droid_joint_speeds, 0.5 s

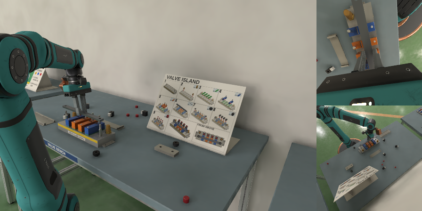R joints -28 -25 125 -8 86 -48, 355 122 125, -4 -17 -98, -98 22 0, 21. Camera -385 -568 469, 88 37 -31, 40 -92 4

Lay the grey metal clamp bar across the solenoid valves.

[0.00, 0.00, 0.02, 0.00, -0.03, 0.00, 0.91]
